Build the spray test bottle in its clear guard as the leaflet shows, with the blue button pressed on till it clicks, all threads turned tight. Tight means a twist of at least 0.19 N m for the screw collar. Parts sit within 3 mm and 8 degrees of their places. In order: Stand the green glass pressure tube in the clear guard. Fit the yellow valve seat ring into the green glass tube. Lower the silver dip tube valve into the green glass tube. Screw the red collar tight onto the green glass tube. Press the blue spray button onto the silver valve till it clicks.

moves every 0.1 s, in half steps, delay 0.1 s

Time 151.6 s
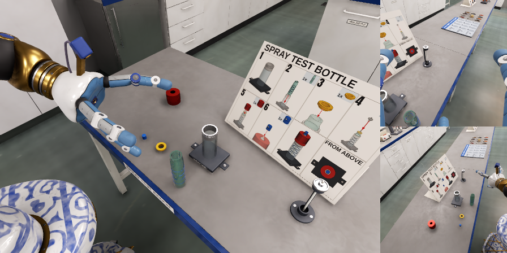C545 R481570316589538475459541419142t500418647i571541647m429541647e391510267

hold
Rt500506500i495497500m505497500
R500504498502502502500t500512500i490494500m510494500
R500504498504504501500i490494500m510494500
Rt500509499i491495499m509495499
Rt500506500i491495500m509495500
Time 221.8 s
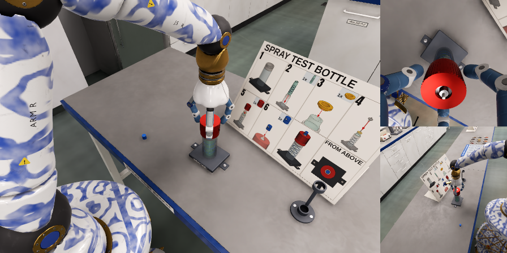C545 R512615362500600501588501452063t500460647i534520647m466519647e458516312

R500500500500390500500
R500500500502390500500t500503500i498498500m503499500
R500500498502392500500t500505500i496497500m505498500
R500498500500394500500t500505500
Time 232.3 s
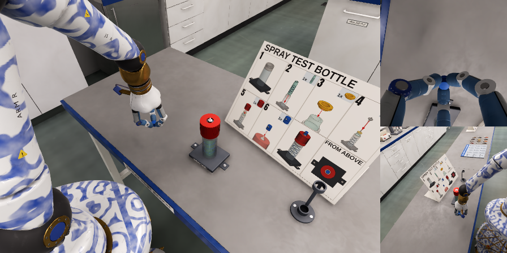C545 R470625378506598517574484565009t500488646i511506646m489506646e445512308

R578424468509442470500
R578424470493442475500
R582428471477440484500
R588434470464438494500
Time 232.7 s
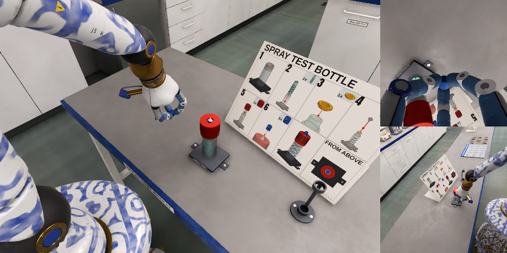C545 R486609371515594530536467587009t500488646i511506646m489506646e441508292

R592456471460434503500
R590480472463434509500
R575498474470444512500
R554508482479458510500
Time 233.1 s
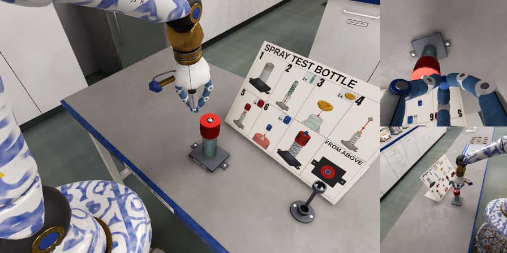C545 R504599364506599511492490599009t500488646i511506646m489506646e449510300

R529510491489478506500
hold
hold
R500498500
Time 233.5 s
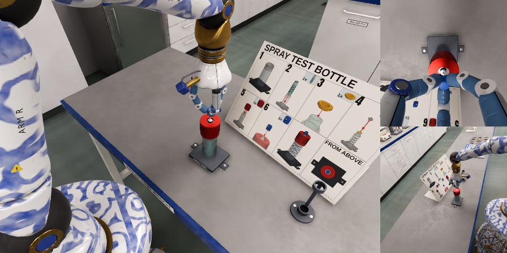C545 R512601361500600502473498596009t500488646i511506646m489506646e456513306

R502502500
R502512502500500498500
R502522502
R502520500
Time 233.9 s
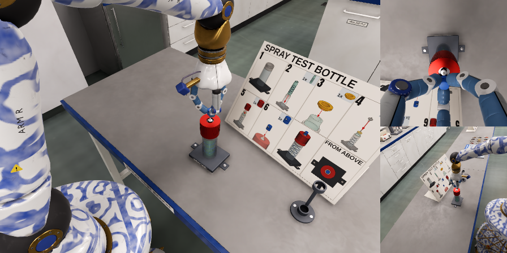C545 R512602362501600502474499596009t500488646i511506646m489506646e456513307

R502514500
R500510500
R500510500
hold
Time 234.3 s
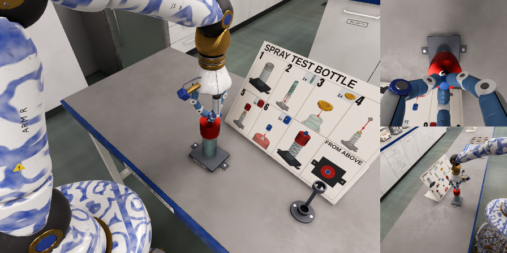C545 R512605362501600502473499596009t500488646i511506646m489506646e457514308

hold
hold
hold
R500504500t500515491i479489486m521488485
R500506500t500520488i474486481m526486479
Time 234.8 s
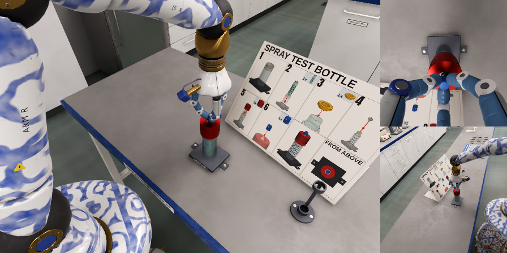C545 R512606362501600502473499596009t500488646i511506646m489506646e457514308

R498508500m527485479
R498508500t500520488i473486480
R500508500
R500510500
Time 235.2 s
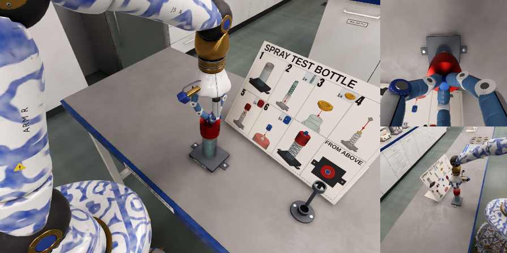C545 R512607362501600502474499596008t500489646i511506646m489506645e457514308

R500510500
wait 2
R500502500
R500496500
R500496500
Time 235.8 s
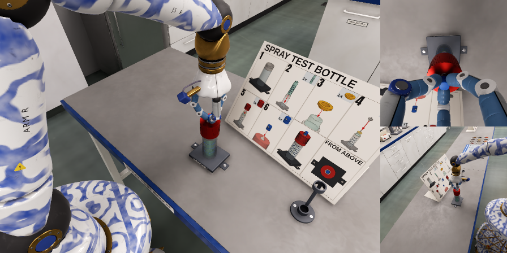C545 R512607362501600502473499596008t500489645i511506645m489506646e458514308

R500494500
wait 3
R500498500t500515491i479489486m521489485
Rt500505497i492496496m508496496
Rt500499500i501500500m499500500
R500500500t500499500i501501500m499500500
Rt500499500i501501500m499501500
Rt500498500i501501500m499501500
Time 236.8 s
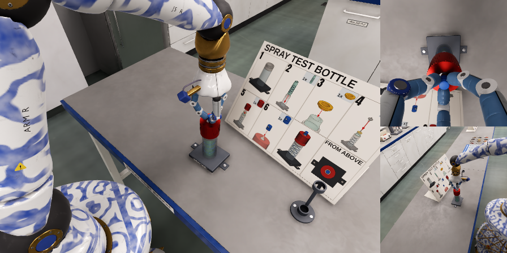C545 R512607362501600502473499596012t500487646i513507646m487507646e457514308

Rt500494500i505503500m496503500
Rt500489500i509505500m491505500
Ri507504500m492504500
hold
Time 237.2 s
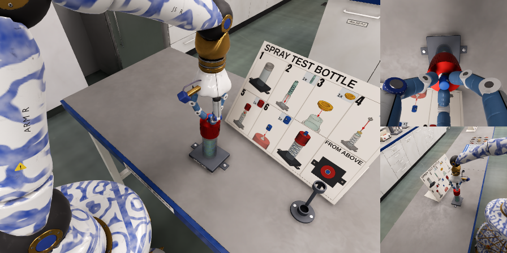C545 R512607362501600502473499596022t500481646i517509646m484510646e458514308

hold
hold
hold
hold
R500476500t500494500i506504500m494503500
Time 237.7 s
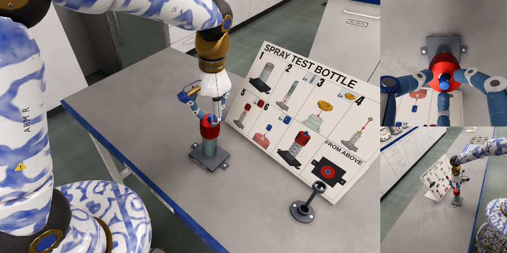C545 R512607362501600502473499596033t500475646i521512646m478512646e458514308

R498454498t500488500i511507500m490506500
R493436493507500493500t500488500i511507500m489506500
R487434486514498485500
R480444479519498480500
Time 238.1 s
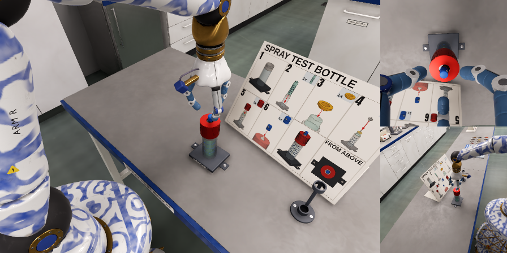C545 R511597361504600505473497596056t500464646i531518646m469517646e455512305

R475460476522500478500m499501500
R475470476524500477500
R477472476524500477500
R482476481519500482500
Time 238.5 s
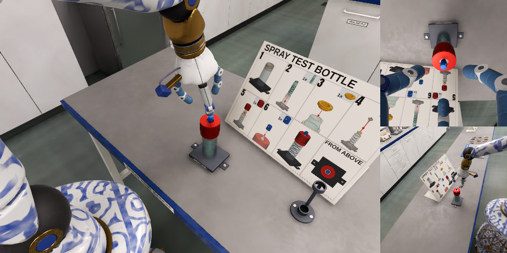C545 R507589357520596521471485595060t500462646i533519646m467519646e441508289

R488484488512500488500
R493492495507500493500
hold
hold
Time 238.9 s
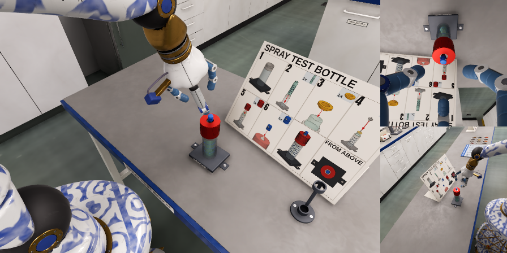C545 R505586355528591529470479593060t500462646i533519646m467519646e433508280

R502500500
hold
hold
hold
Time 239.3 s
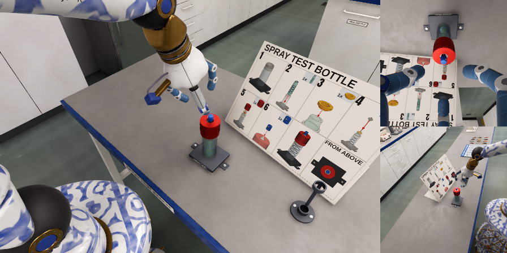C545 R505586355528592529470480593060t500462646i533519646m467519646e433508280

hold
hold
hold
hold
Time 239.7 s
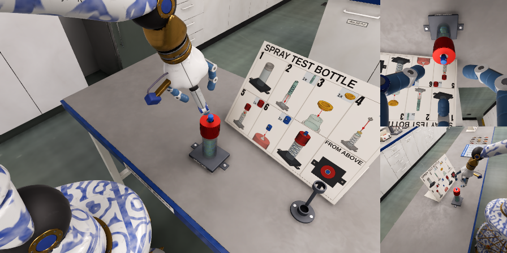C545 R505586355528592529470480593060t500462646i533519646m467519646e433508280

hold
hold
hold
hold
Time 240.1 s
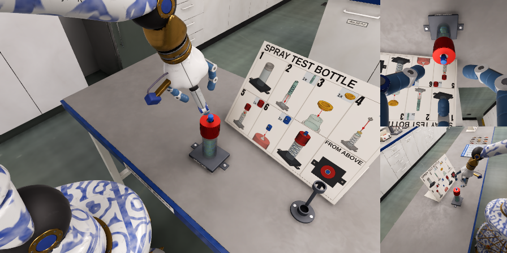C545 R505586355528592529470480593060t500462646i533519646m467519646e433508280

done
